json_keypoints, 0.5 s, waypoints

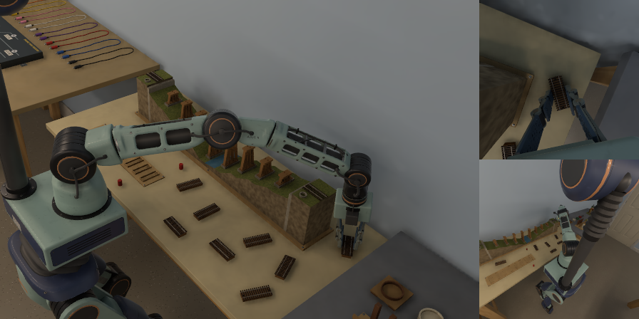R 600 -448 27, 15 0 -99, 59 -80 9, 31. Base. Camera -370 -1013 1112, 54 58 -61, 76 -65 6
{"arm": {"points": [582.0, -448.1, 145.7, 584.8, -427.7, 24.8, 614.4, -468.4, 29.2]}, "base": [0.0, 0.0, 0.000]}

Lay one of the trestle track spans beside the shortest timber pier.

{"arm": {"points": [550.6, -439.2, 309.6, 557.4, -427.7, 189.9, 575.3, -438.9, 191.7]}, "base": [-0.1, 0.1, 0.000]}
